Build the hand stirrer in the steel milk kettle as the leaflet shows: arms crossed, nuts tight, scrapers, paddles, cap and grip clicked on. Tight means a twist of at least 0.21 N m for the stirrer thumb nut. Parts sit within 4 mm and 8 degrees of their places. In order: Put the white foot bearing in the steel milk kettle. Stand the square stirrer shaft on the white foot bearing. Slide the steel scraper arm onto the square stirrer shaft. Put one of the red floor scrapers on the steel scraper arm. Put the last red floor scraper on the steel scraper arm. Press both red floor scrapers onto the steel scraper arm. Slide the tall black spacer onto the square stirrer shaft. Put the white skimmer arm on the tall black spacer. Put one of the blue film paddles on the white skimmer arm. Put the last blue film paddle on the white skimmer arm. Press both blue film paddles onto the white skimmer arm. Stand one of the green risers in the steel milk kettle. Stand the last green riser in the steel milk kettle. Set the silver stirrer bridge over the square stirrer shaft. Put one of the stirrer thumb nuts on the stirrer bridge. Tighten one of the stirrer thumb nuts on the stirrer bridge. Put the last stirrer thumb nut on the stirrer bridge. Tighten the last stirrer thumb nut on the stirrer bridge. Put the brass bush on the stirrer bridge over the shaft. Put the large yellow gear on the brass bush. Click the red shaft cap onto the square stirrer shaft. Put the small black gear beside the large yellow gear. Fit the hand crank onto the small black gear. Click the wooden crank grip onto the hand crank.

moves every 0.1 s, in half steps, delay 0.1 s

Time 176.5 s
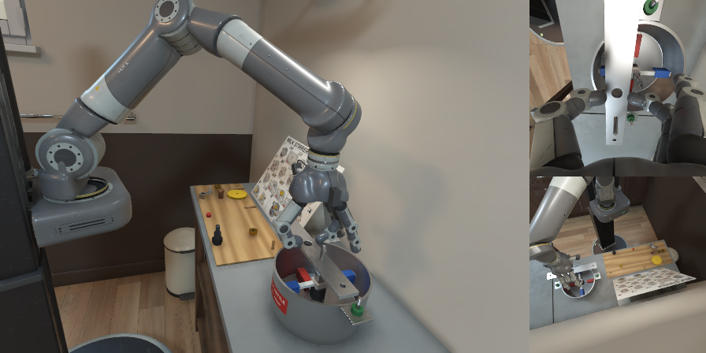C521 R537584377500600500594500534031t500471658i530599675m500526660r470599675e457481425

R524504510
R524502510503500499500
R526502511
R526504511
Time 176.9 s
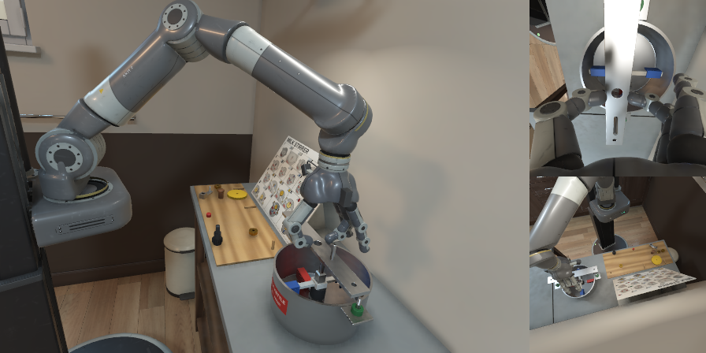C521 R542585380500600501594499534031t500471658i530599675m500526660r470599675e460484425

R522506509
R515514505
R506520502
R502522501e508510509
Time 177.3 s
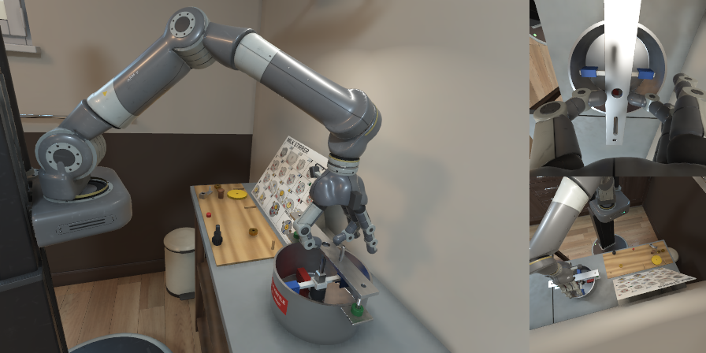C521 R547588382500600501594499534031t500471658i530599675m500526660r470599675e464488425

R500518500
R499516502
R498512499
R498506499
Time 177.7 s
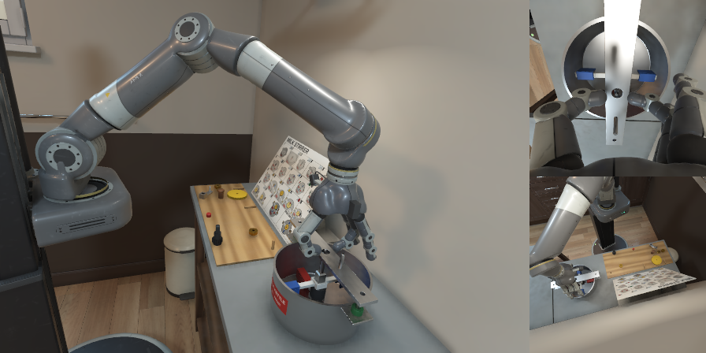C521 R547592382500600501594499534032t500471658i530599675m500526660r470599675e466490426

hold
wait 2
R501498498
hold
R502500501
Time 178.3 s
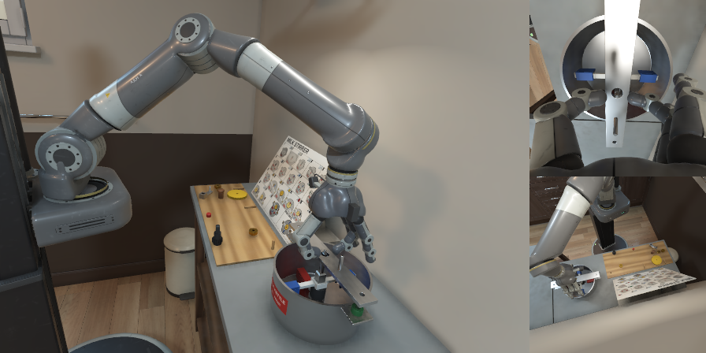C521 R547593381501600501594499534032t500471658i530599675m500526660r470599675e466490426

R502500501500498500500
hold
R497498501500500500500
R496498501500502500500
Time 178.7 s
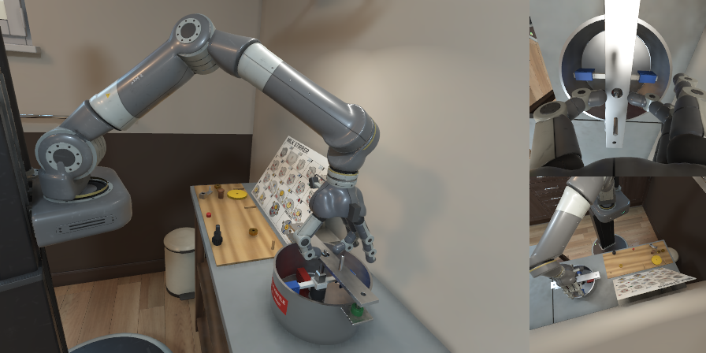C521 R548593382501600501594499535032t500471658i530599675m500526660r470599675e466490426

hold
hold
R498498499500502500500
hold
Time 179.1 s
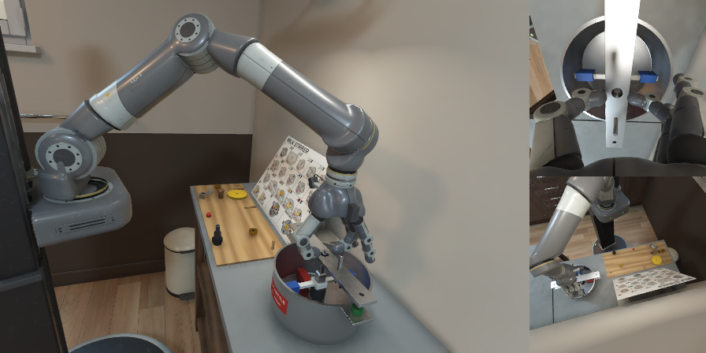C521 R547593382500600501594499534032t500471658i530599675m500526660r470599675e466490426

R499498497
R501498498
hold
R502498501
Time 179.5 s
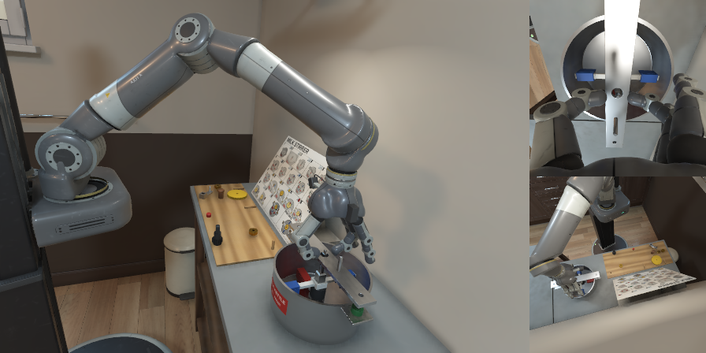C521 R547593381500600501594499533032t500471658i530599675m500526660r470599675e466490426

R502498501500498500500
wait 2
R499498502
hold
R501498503500498500500
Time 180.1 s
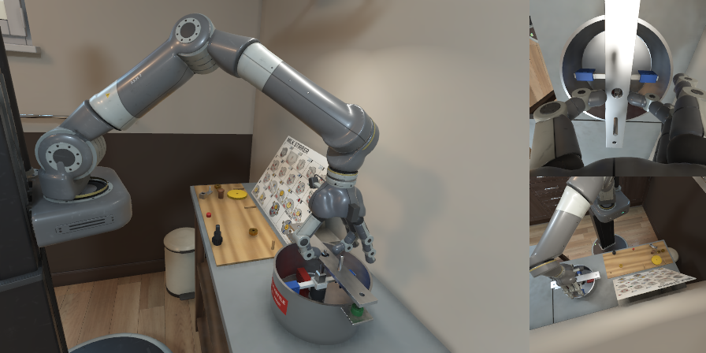C521 R547593382500600501594499534032t500471658i530599675m500526660r470599675e466490426

hold
R501500498
hold
R499498497
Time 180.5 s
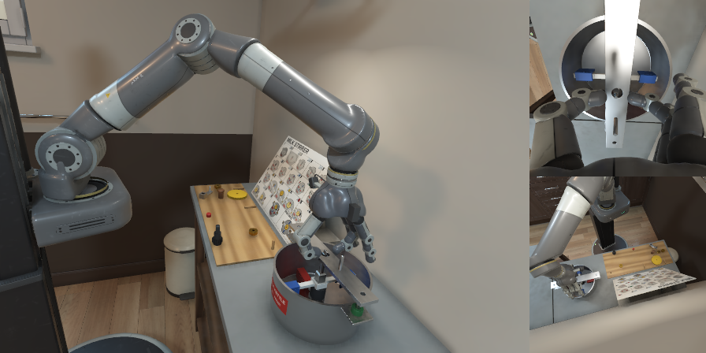C521 R548593382500600501594499535032t500471658i530599675m500526660r470599675e466490426

R497498497500502500500
hold
R498498499500502500500
R498498499500502500500
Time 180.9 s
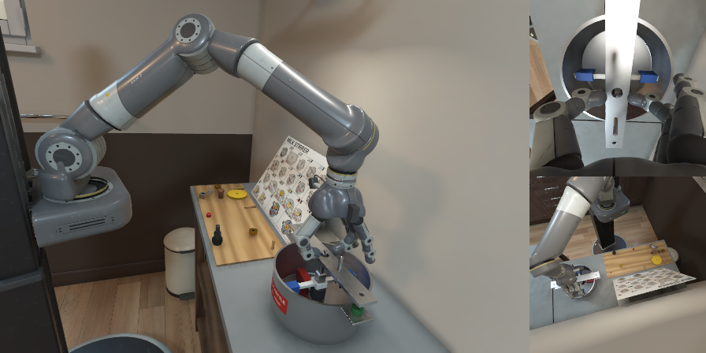C521 R547593381500600501594499534032t500471658i530599675m500526660r470599675e466490426

R497498501500502500500
hold
R499498502500498500500
R502498501
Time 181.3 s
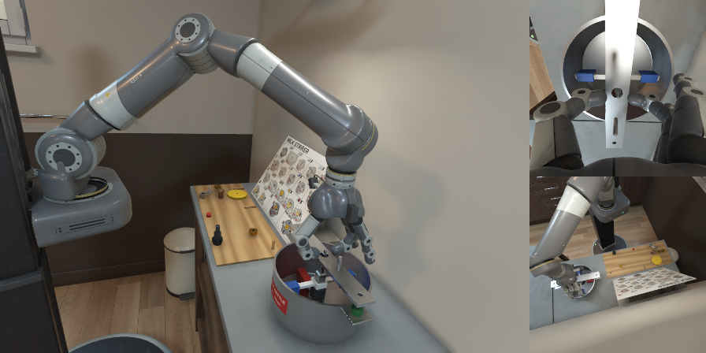C521 R547593381500600501594499533032t500471658i530599675m500526660r470599675e466490426

hold
hold
hold
R502498501500498500500
hold
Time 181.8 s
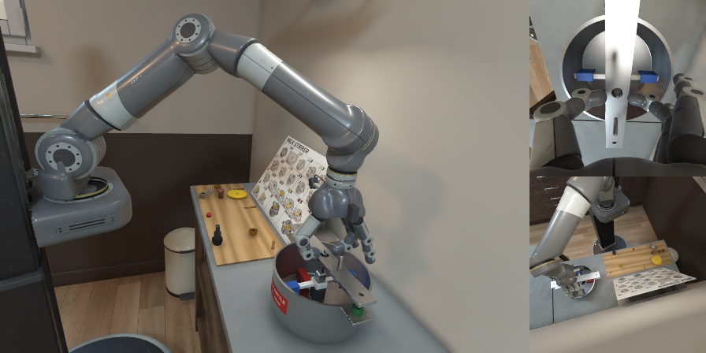C521 R547593382500600501594499534032t500471658i530599675m500526660r470599675e466490426

R499498502500498500500
hold
R496498501
R496500499500502500500
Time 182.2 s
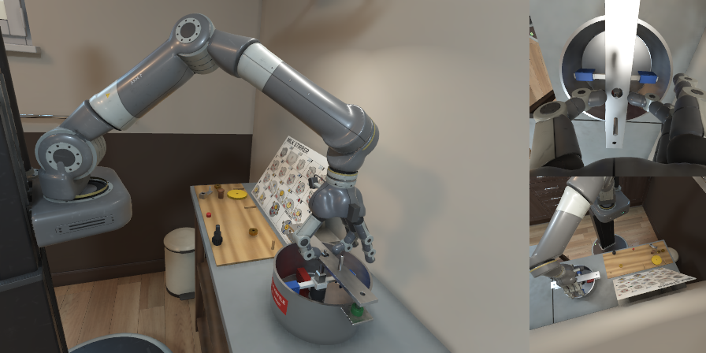C521 R547593382500600501594499535032t500471658i530599675m500526660r470599675e466490426

hold
R501498498500502500500
hold
R503498499500502500500
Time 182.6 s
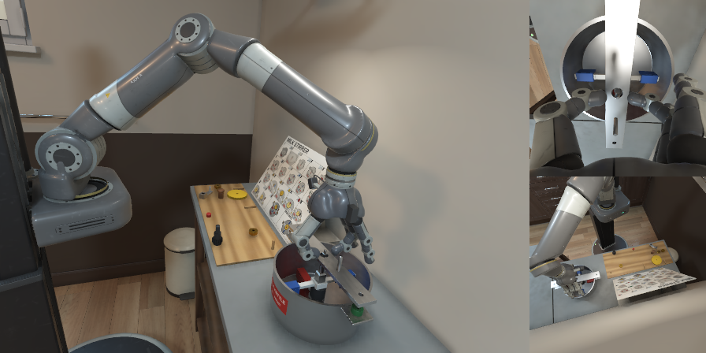C521 R547593381500600501594499534032t500471658i530599675m500526660r470599675e466490426

hold
R502498501500498500500
R501498503
hold
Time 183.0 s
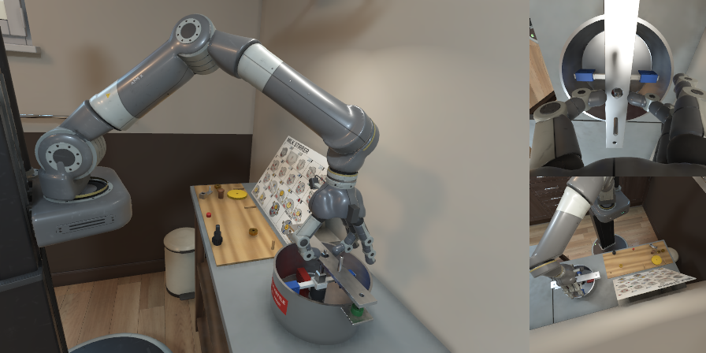C521 R547593381500600501594499534031t500471658i530599675m500525660r470599675e466490426

R501500503t500507498m500494498
R498502499t500499502i500521486m500507504r500521485
hold
R498500499r500517488
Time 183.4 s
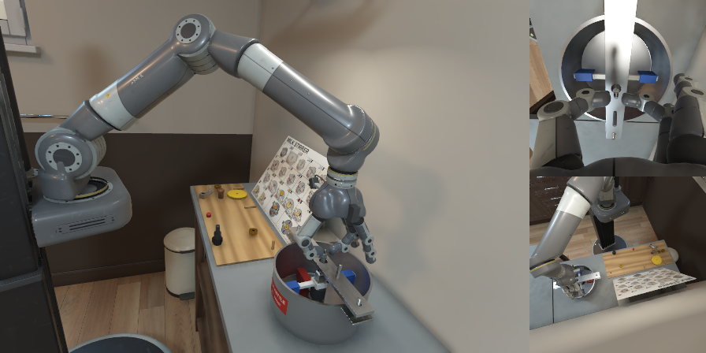C521 R547593382500600501594499534020t500476657i530610669m500519658r470609669e466490426

Ri500508493r500510492
R500496500i500506494r500506495
R500488500t500499500
R500482500i500503497
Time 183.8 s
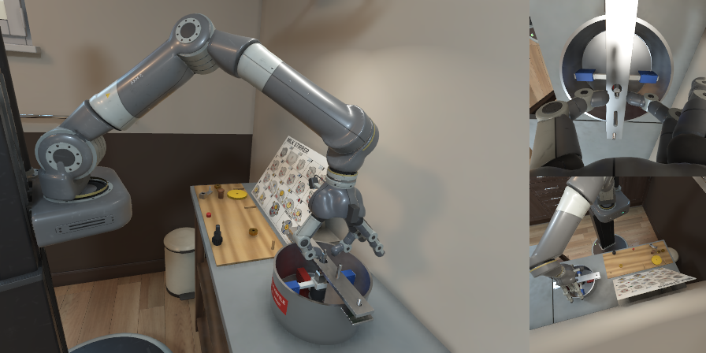C521 R547593382500600501594499534026t500474658i530622659m500524660r470623658e466490426

Rr500501499
hold
hold
hold
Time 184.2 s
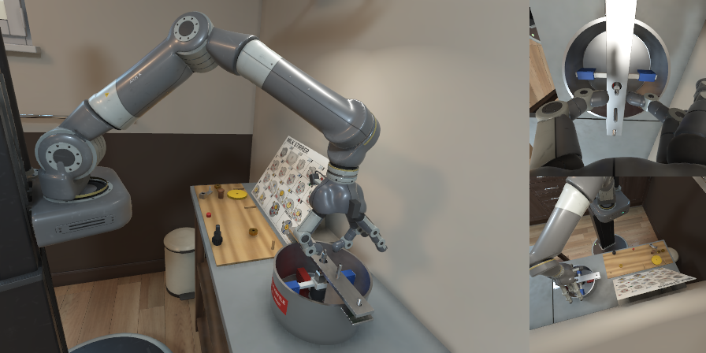C521 R547591382500600501594499534027t500474658i530624657m500524660r470624657e465489426

Rt500499501m500501501
Rt500493508m500508507
Rt500467521m500533519
Rt500450520m500551518
Rt500447509m500554508
Rt500462499
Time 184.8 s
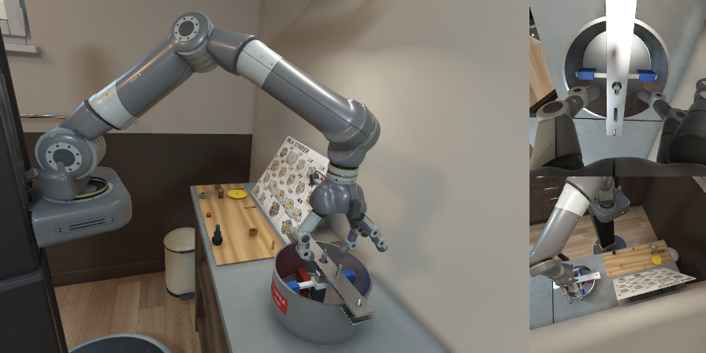C521 R547591382500600501594499534104t500437679i530624657m500565681r470624657e465489426

Rm500517497
Rt500490498
Rt500496499
R499492504t500504499m500494500
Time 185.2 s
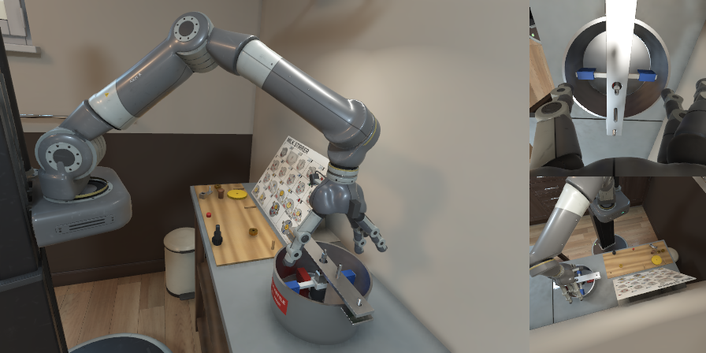C521 R547591382500600501594499534152t500408676i530624657m500590678r470624657e465489426

R494474513t500512499m500488500
R482460530t500510499m500488500
R463466562t500509499m500489500
R450482589t500508500m500489500
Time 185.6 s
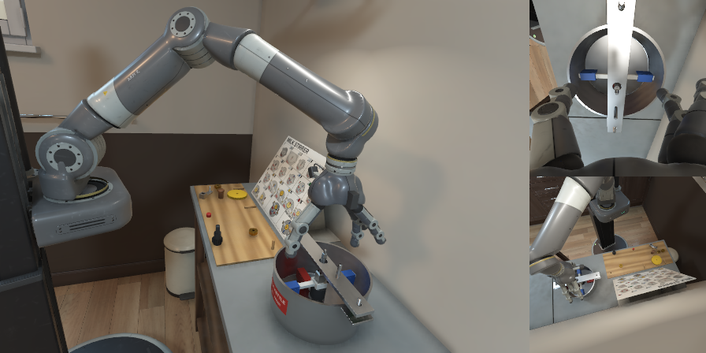C521 R545585386501600501594499534135t500419676i530624657m500577678r470624657e459484429

R443498605500498500500t500507500m500489500
R441508609499494502500t500507500m500489500e436468547
R440514607499492502500t500507500m500489500e441474544
R439518609499492502500t500507500m500489500e444476536
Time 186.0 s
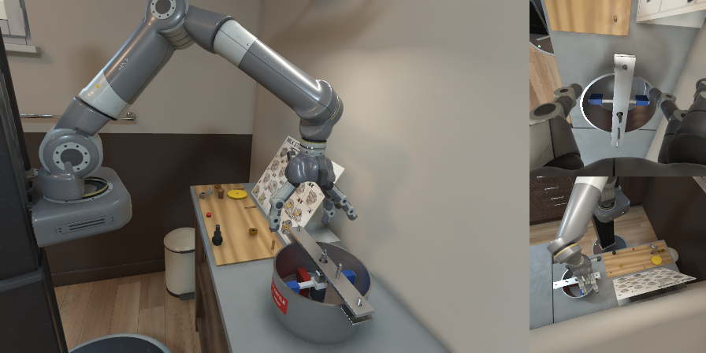C521 R532585409501600501593499537113t500427676i530624657m500564678r470624657e444476439

R439520609499490502500t500508500m500489500e446480531
R440520607499488502500t500509500m500488500
R442522607499488502500t500509500m500488500
R442520607500490500500t500509500m500488500
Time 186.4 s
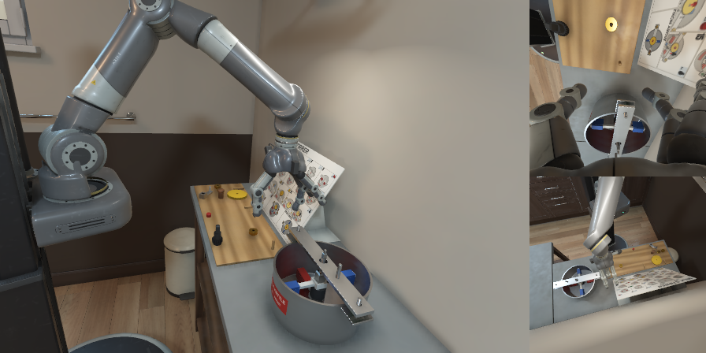C521 R519590433501600500590499544091t500436676i530624657m500550678r470624657e432472445

R440520607502490501500t500509500m500488500
R438520606501488503500t500509500m500488500
R440522607499488502500t500509500m500488500e463500530
R442520607500490500500t500510500m500494500e464504534
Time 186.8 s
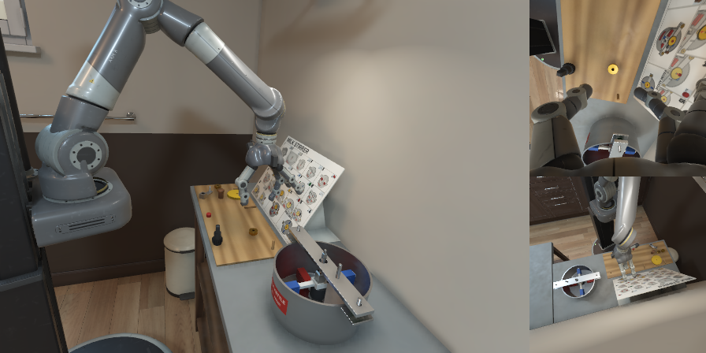C521 R508594454500600501587500550070t500445677i530624657m500538678r470624657e426470448

R439520609500490500500t500511500m500494500
R441520605500488500500t500512500
R441522605502488501500t500512500
R440522607502490501500t500513499
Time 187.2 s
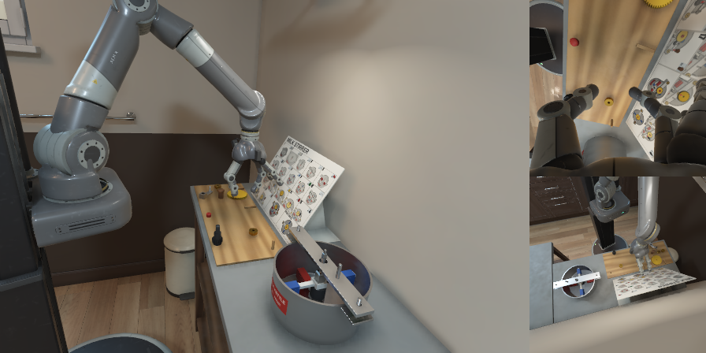C521 R494599481500600500581500558047t500458677i530624657m500529678r470624657e417472458

R440520607500490500500t500503499i500499501m500496499r500499501
R440520607500490500500t500502500i500501500m500500499r500501500e471522545
R440520607502490501500t500502499m500498499r500500501e472524548
R442522607502490501500t500506499i500497503m500494499r500497503e474528546
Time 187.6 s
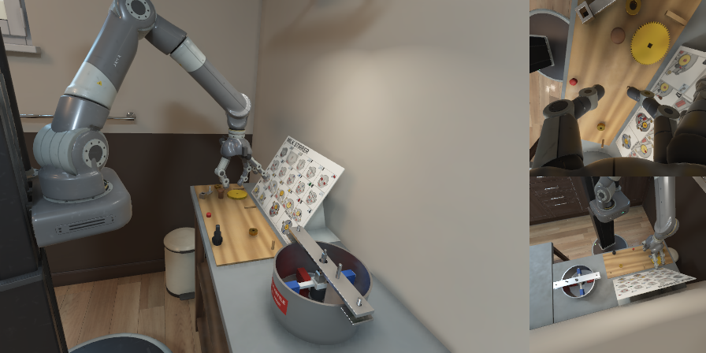C521 R481604505500600499577500564038t500465676i530625656m500527678r470625656e411476467

R443522605t500510498i500493506m500488497r500493506
R443524604502498501500t500500501i500497502m500503501r500495504
R446524596502498501500t500500501i500503498r500505496
R456526578r500505496
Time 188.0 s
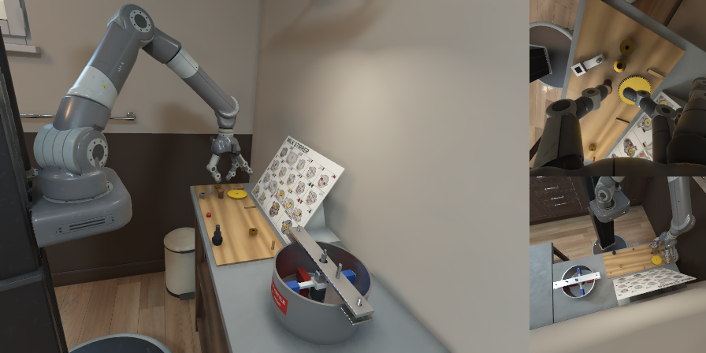C521 R468609529500600499574500567029t500470675i530620660m500522677r470616664e406484478

R471530550
R486530525r500505496
R498518508
R502504501
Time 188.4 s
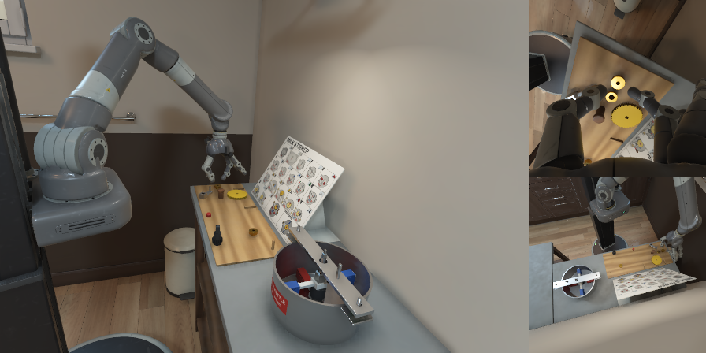C521 R462615539500600499574501567035t500469676i530624657m500528678r470622659e405489483

Rr500503497
hold
Rr500503497
hold
R500512500r500504496
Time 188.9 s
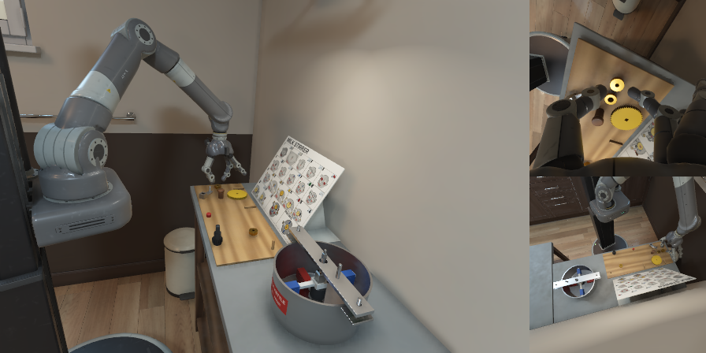C521 R463615539500600500574500567035t500469676i530624657m500528678r470622659e405489483

R500528500
R500536500
R500532500
R501520498
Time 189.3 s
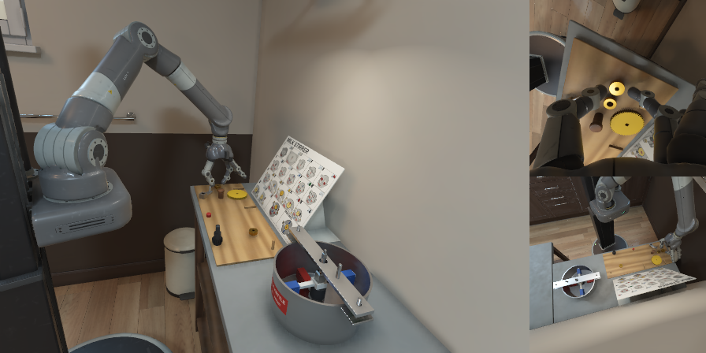C521 R463621539500600500574500567035t500469676i530624657m500528678r470622659e406492485

hold
R500502500
hold
Rt500502500m500498500r500503498
Rt500511500m500490500
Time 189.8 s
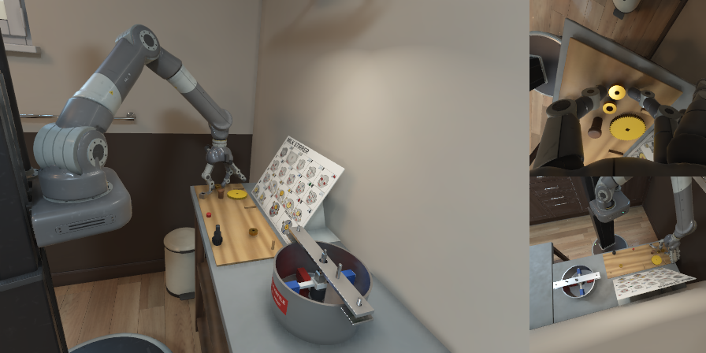C521 R463623539500600500574500567035t500469676i530624657m500528678r470623659e406492485

Rt500512500m500488500
Rt500502499m500498499
Rt500504498i500497503m500494497r500498502
Rt500507497i500493506m500488495r500493506
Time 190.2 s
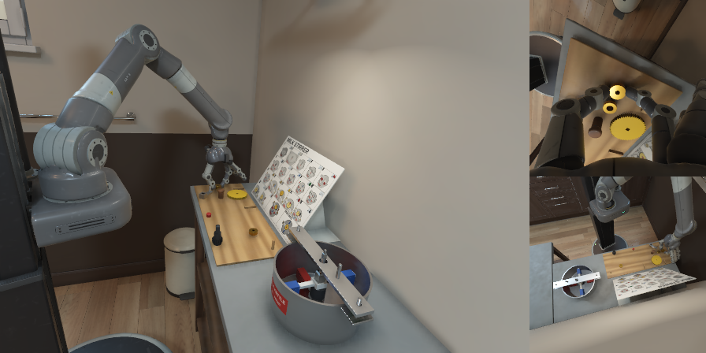C521 R462623539500600500574500567026t500474676i530624657m500523678r470624657e406492485

Rt500509497m500485495
Rt500510497i500492506r500492506
Ri500492506r500492506
Ri500492506r500492506
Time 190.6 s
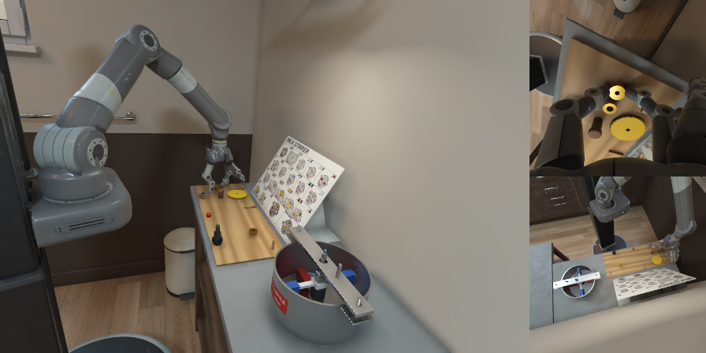C521 R462623539499600500574501567024t500474676i530615665m500522678r470615665e407492485

Ri500492505r500492505
R502500501501500498500i500492505r500492505
R502486501i500492505r500492505
R503466499i500492505r500492505e487484489
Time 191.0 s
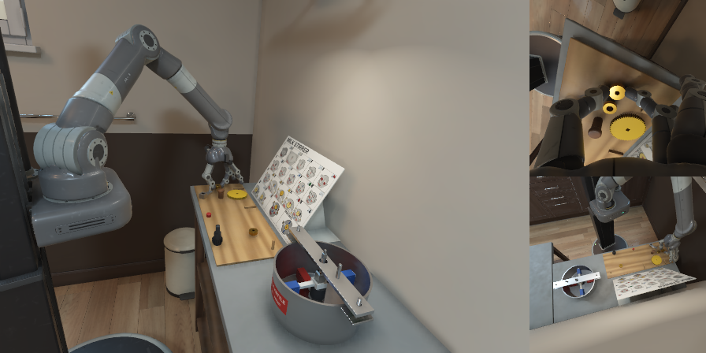C521 R463622539500600500574500567024t500475676i530605671m500522678r470605671e406492485

R509448484
R518440464
R536442440500494500500
R549448419499488502500
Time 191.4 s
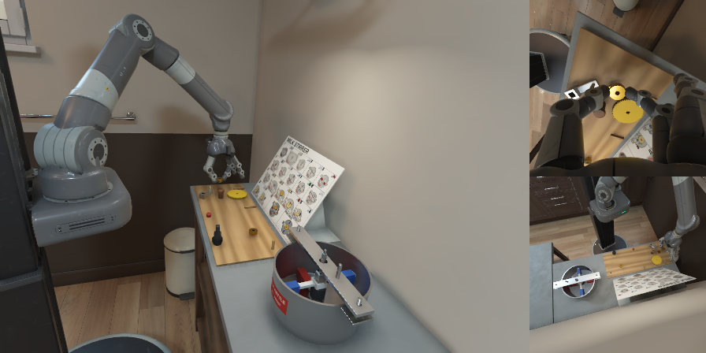C521 R466611533501600501574499568024t500475676i530600675m500522678r470600675e405486480

R555456409499478502500
R558464405498466499500
R559468403498458499500
R559472402498454499500e530472447
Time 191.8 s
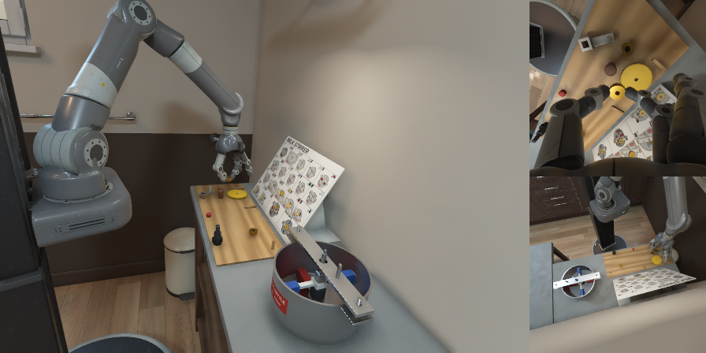C521 R479601510500600501554499584024t500475676i530599675m500522678r470599675e413474464

R560474400498452499500e529478450
R559474402497452501500e529480449
R559474402499452502500e531484449
R559476402500452500500e528486452
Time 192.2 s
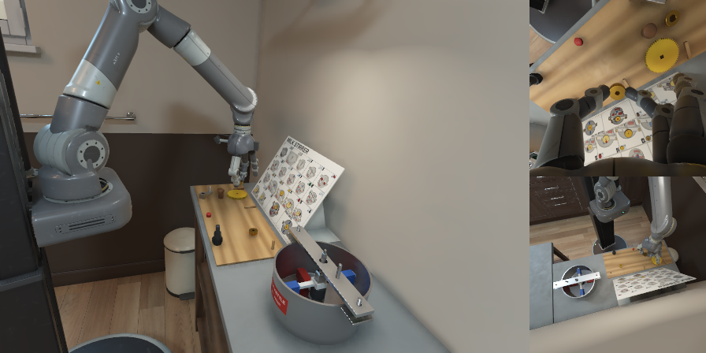C521 R492596488500600501520499598024t500475676i530599675m500522678r470599675e419470452

R559474403498452499500
R559474402498452499500
R559476402498452499500
R559474402500452500500
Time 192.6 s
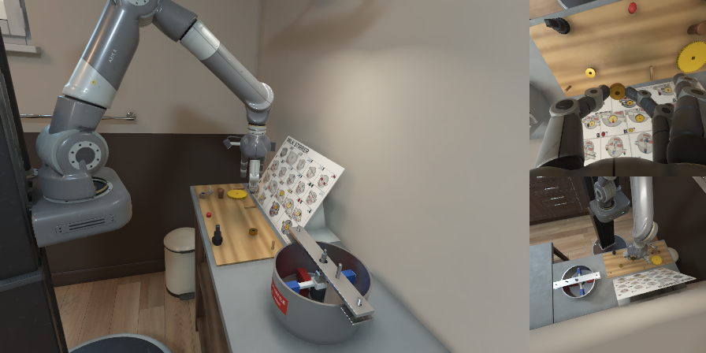C521 R505590466500600501483499598024t500475676i530599675m500522678r470599675e425467442

R559474402500452500500
R559476402498452499500
R559476402498454499500
R559476402498458499500e533508477
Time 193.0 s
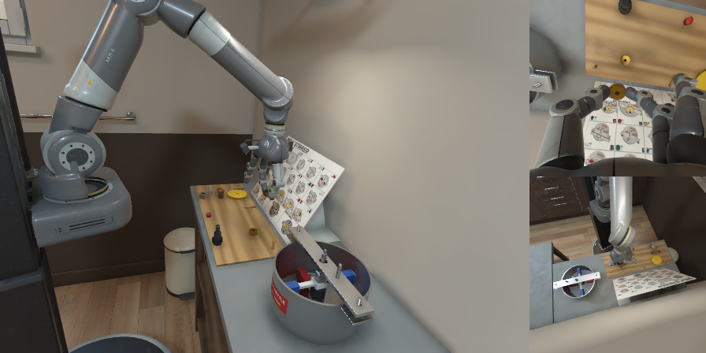C521 R518584444500600501448499586024t500475676i530599675m500522678r470599675e432468434

R559476402498466499500e536512480
R559478402500476500500e539514477
R556482407500486500500e541516478
R550486417e538516481
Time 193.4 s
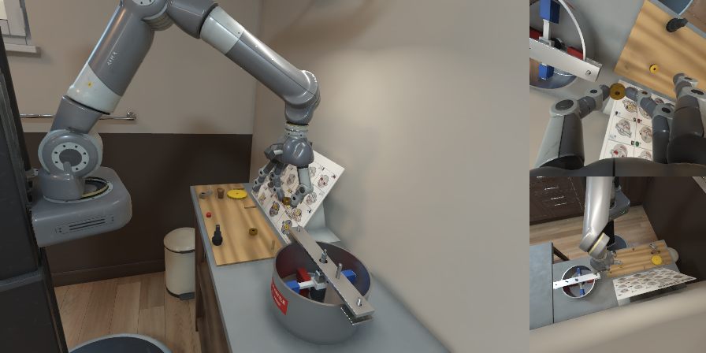C521 R529580424499600500433499574024t500475676i530599675m500522678r470599675e438470430

R536500442
R519516466
R509518486
hold
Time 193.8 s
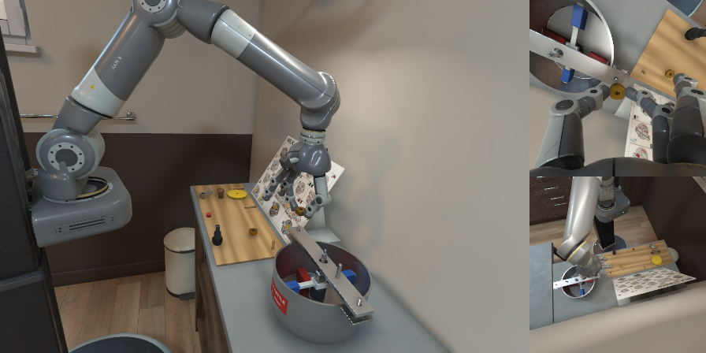C521 R536582413499600500432499574024t500475676i530599675m500522678r470599675e446474426

hold
hold
hold
R501512498
